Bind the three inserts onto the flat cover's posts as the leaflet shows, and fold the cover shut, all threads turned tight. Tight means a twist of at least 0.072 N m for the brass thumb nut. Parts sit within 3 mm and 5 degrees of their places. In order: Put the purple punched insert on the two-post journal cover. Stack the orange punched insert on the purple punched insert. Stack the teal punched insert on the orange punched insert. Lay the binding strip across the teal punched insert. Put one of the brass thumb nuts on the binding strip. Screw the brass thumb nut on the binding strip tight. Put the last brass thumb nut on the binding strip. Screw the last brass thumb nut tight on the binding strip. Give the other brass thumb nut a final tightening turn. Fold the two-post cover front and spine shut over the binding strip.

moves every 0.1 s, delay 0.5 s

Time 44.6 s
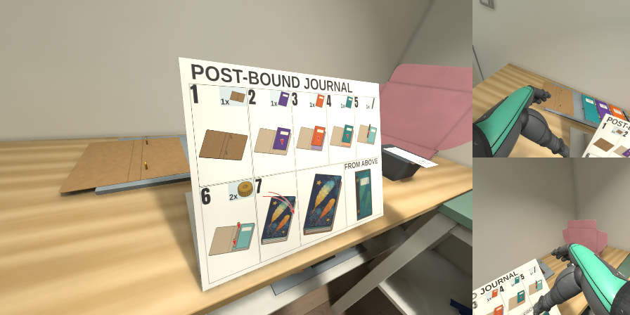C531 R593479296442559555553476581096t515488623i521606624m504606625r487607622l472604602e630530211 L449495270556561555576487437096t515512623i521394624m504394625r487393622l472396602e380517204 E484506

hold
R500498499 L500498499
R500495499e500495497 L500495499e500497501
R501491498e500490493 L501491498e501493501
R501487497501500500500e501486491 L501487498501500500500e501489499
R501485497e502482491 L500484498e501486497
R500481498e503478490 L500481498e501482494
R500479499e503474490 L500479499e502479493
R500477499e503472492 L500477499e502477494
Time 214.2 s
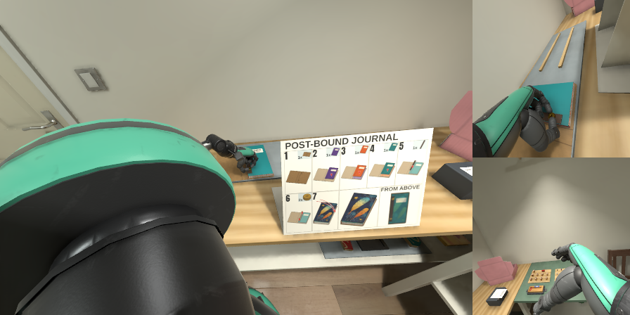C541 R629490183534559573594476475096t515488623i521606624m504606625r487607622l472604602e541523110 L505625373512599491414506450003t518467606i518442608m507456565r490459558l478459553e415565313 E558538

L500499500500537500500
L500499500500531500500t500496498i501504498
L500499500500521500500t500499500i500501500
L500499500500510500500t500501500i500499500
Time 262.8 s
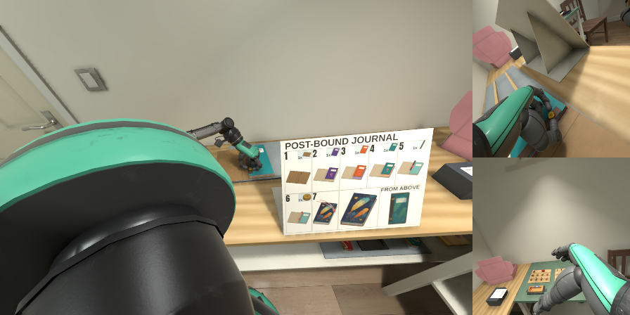C541 R629490183534560573594476475096t515488623i521606624m504606625r487607622l472604602e541523110 L506627373502599484405507529010t520471606i519436608m506456563r490457557l478459552e431565329 E558538

L500499499501455500500m500500503r500500502l500500502e491515471
L500500498500455499500r500500502l501501503
L500501498500452500500l500500502
L501500499501459500500r500501501
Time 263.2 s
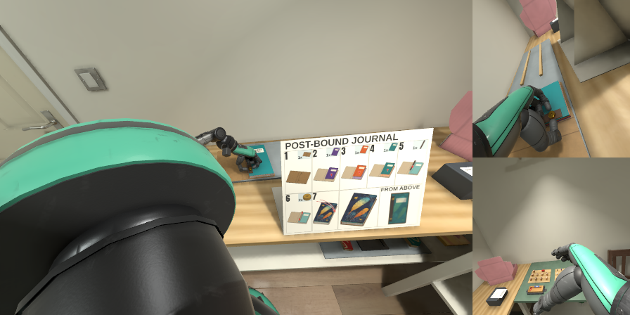C541 R629490183534560573594476475096t515488623i521606624m504606625r487607622l472604602e541523110 L505627374510599489408505460010t519471606i518436608m506456571r490458562l479461556e418569314 E558538

L502500500501474500500r500501501l500500501
L501502500500488501500
L501502500
Lr500500501
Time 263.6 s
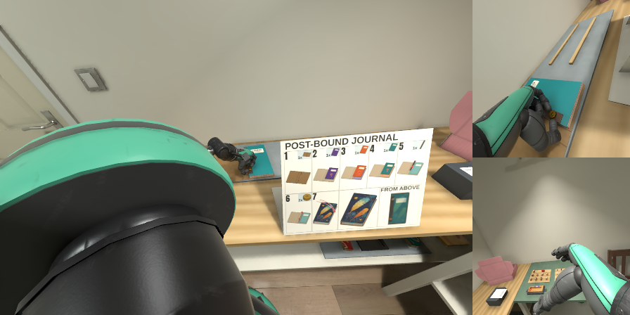C541 R629490183534560573594476475096t515488623i521606624m504606625r487607622l472604602e541523110 L504626373515599497446506416010t518471606i518436608m506456574r490459564l479461558e416575304 E558538

Lt499500500
hold
L501500500t500495500i500505500
L502499500500499500500
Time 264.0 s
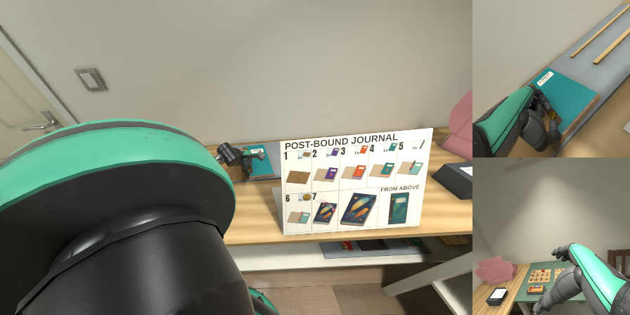C541 R629490183534560573594476475096t515488623i521606624m504606625r487607622l472604602e541523110 L504627374515599503477506403010t518471606i518436608m506456574r490460565l478461560e423586298 E558538

L502498501i500505500
Lt500500501i501505500
L501500500501501500500t500503500i501505500
Li500503500
L500501500500504500500t500496498i500503498r500500499l500500499
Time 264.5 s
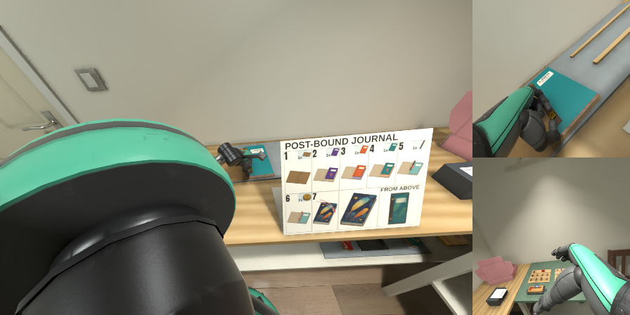C541 R629490183534560573594476475096t515488623i521606624m504606625r487607622l472604602e541523110 L505627374514599503477506403009t517470606i518436608m506456574r490460566l478461560e423586298 E558538

L500502500499507500500m500500498r500500498l501500498
L500502500500511500500i501504498r500500497
L500502500500515500500m500500498l500499498
L500502500500517500500m500500498
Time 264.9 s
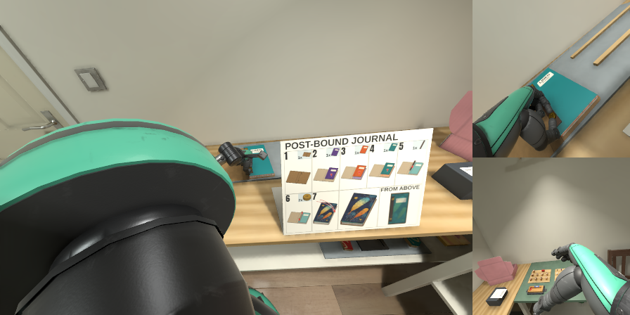C541 R629490183534560573594476475096t515488623i521606624m504606625r487607622l472604602e541523110 L505626374515599504477507403005t517469607i519442609m506456574r490460566l478461560e424586298 E558538

L501502500500518500500
L501502500500519500500r500500499
L501502500500519500500
L500502501500519500500t500497498i501506497l501500499
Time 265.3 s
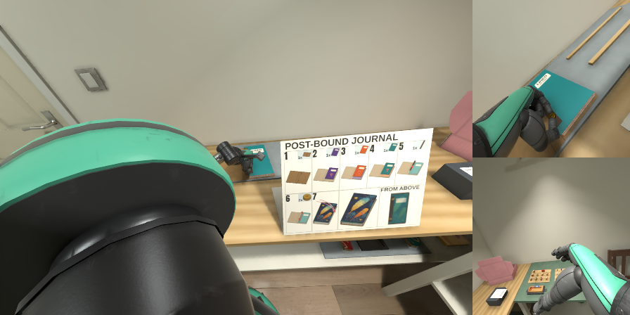C541 R629490183534560573594476475096t515488623i521606624m504606625r487607622l472604602e541523110 L506626374515599502465507406003t518467606i518442608m506456572r490460564l479461558e421582300 E558538

L500502501500519500500t499496498m500500499r500499499
L500502501500519500500
L500502501500519500500t498494497i501507496m500500498r500499499l500500499
L500502501500519500500
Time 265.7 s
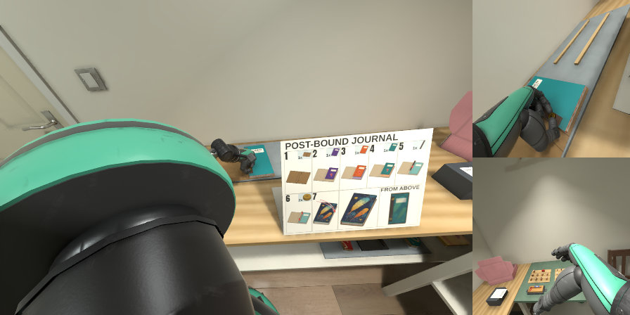C541 R629490183534560573594476475096t515488623i521606624m504606625r487607622l472604602e541523110 L506626374515599498442507419003t518467606i519442608m506456570r490460563l478460557e417575305 E558538

L500502501500519500500t498493496i502509496r499500498
L500502501500519500500
L500502501500519500500t497492495i502510495m500500499l500499499
L500502500500519501500
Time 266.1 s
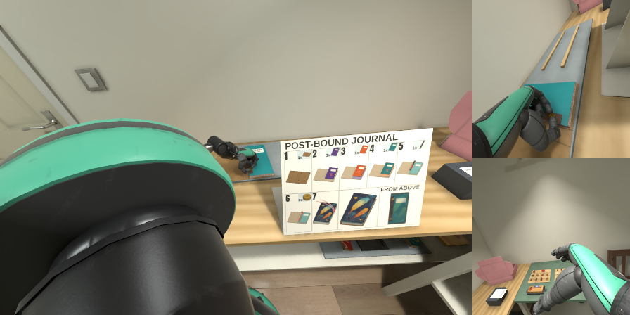C541 R629490183534560573594476475096t515488623i521606624m504606625r487607622l472604602e541523110 L506626374514599494422507438003t520467606i518442608m506456570r490459562l479460556e416568311 E558538

L500503500500519501500t497490494i502511494m500500498r500499499l500499499
L500503500500519500500
L500502500500519500500
L500502500500519500500t496488493i500512493m500500499r500500499l501500499
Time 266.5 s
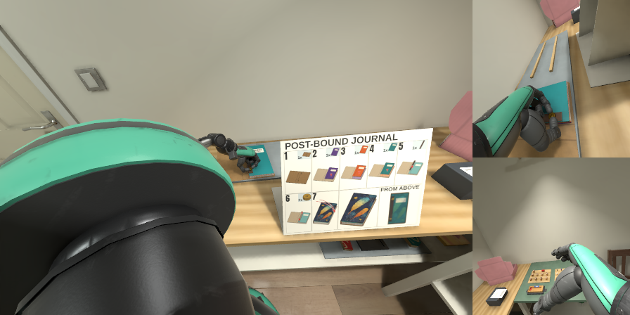C541 R629490183534560573594476475096t515488623i521606624m504606625r487607622l472604602e541523110 L506626374512599490408507461003t521467607i519442608m507456568r490459560l479460555e418566316 E558538

L500502501500519500500
L500503502500519500500t497487493i502514492r500500498
L500503501500519500500
L500502501500519500500t496486492i503515491m500499499l500500499
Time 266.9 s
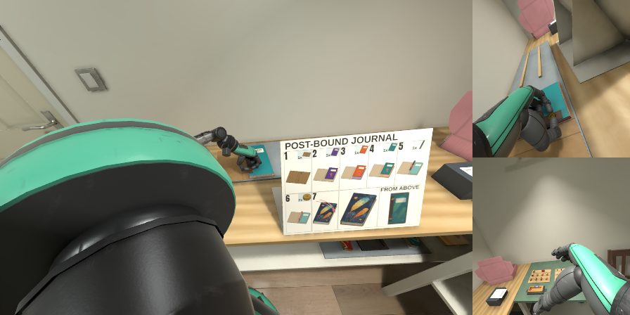C541 R629490183534560573594476475096t515488623i521606624m504606625r487607622l472604602e541523110 L506627374508599487401507487003t521467606i521442608m507456566r490458560l478459554e422566321 E558538

L500502501500519501500
L500502501500519501500
L500503501500519500500t495485491i503516490m500500498r500499499l500499499
L500502501500519500500
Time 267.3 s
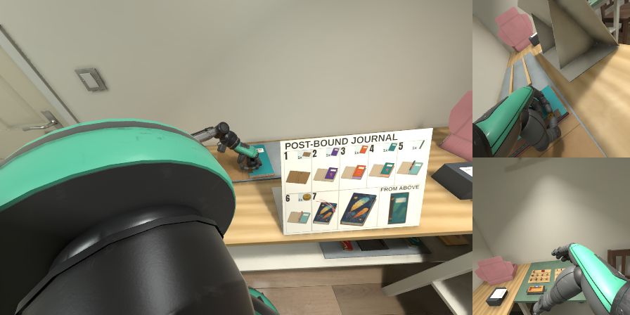C541 R629490183534559573594476475096t515488623i521606624m504606625r487607622l472604602e541523110 L506627373505599485401507511003t521467606i518442608m507456566r490458559l479459553e427565326 E558538

L500501500500519500500t501488494i502510495r500499498
L500500500500515500500i502510495l500500499
L500499500500496500500t499500503i499500503m500501511r500503509l501503508
Lt499498503
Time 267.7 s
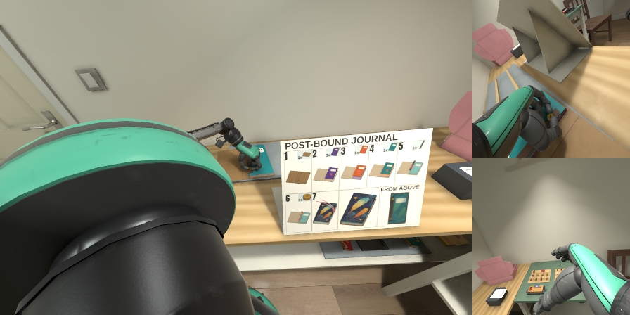C541 R629490183534560573594476475096t515488623i521606624m504606625r487607622l472604602e541523110 L506627373500599485409506541000t520462604i520448605m507455565r490458558l478459552e435564333 E558538

Lt499497502r500502509
Lt500496501
Lt500494496i501507496m500500499r500499500l500500499
Lt502489492i503512492m500500497r500500497l500500497
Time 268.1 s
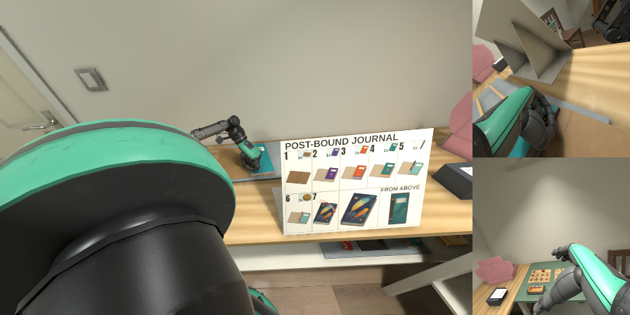C541 R629490183534560573594476475096t515488623i521606624m504606625r487607622l472604602e541523110 L506627373497599485420507560000t519460604i520450605m507455563r490457556l478458551e439564334 E558538

L501499499i503512492l501500497
L500496499t501492494i502508494m500500498r500500498
L500493500t500497497i501501497m499500500l501500500
L500492501t500507500i499490500m499500502r500500502l500500502
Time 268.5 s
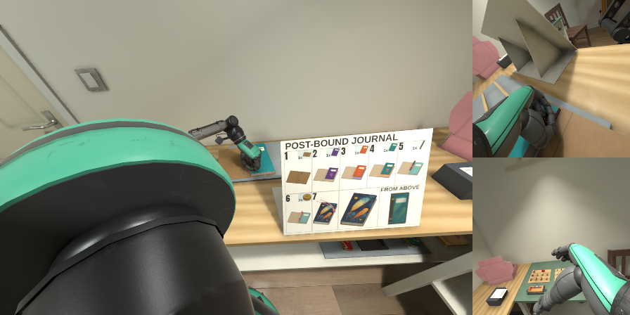C541 R629490183534560573594476475096t515488623i521606624m504606625r487607622l472604602e541523110 L506627373498599485415507553000t518459607i519448608m507456574r490460566l479461560e438564334 E558538

L501493501500497500500t499512500i498484501
L501496501500493500500t500513502i498485502m500500502r500500502
L500498502500487500500t500509502m500500502r500500501l500500502
L500499502499481500500t500504501l500500501
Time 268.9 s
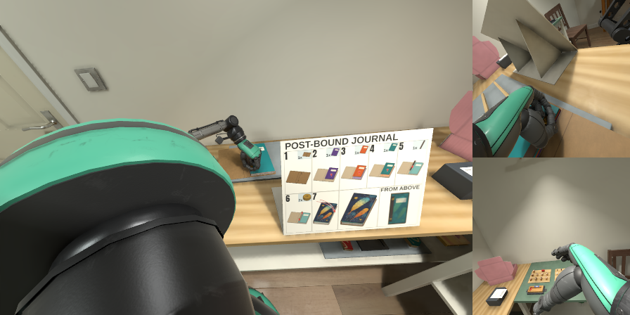C541 R629490183534560573594476475096t515488623i521606624m504606625r487607622l472604602e541523110 L506626373498599485416507553000t518460606i519450607m507456571r490460563l479461557e437563334 E558538

L501499503499476500500
L501499504500473500500
L501499504500474500500i500501500
L501499503500477499500t500499500
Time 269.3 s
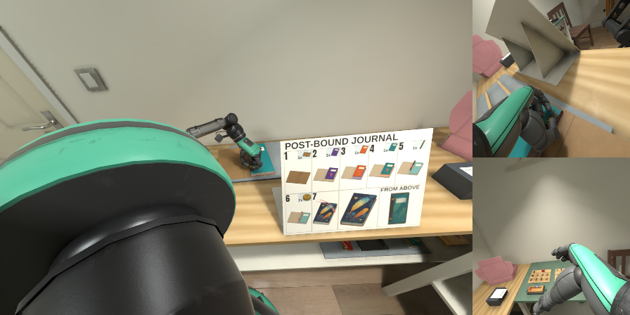C541 R629490183534560573594476475096t515488623i521606624m504606625r487607622l472604602e541523110 L506624373499599485413506549008t517469606i518436607m506456573r490460565l479461558e436562334 E558538

L501499502500480499500
L501500502501484500500i500501500e489500490
L501500501500488500500
L501501501500492500500
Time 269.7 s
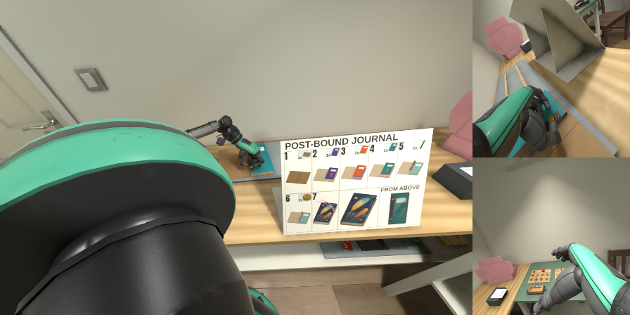C541 R629490183534560573594476475096t515488623i521606624m504606625r487607622l472604602e541523110 L507623375503599484402506518013t517473607i518432608m506457574r490460566l479461559e429563328 E558538

L500503501500496500500
L500506500
L500506500
L500505500
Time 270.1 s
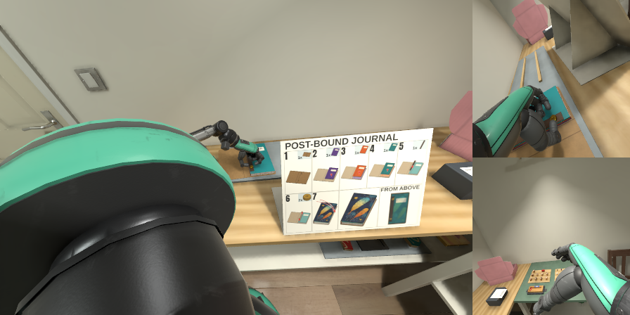C541 R629490183534560573594476475096t515488623i521606624m504606625r487607622l472604602e541523110 L507623376509599487401507486012t518472607i518433608m506457574r490460566l479461559e422565322 E558538

L500503500
L500502500
hold
hold
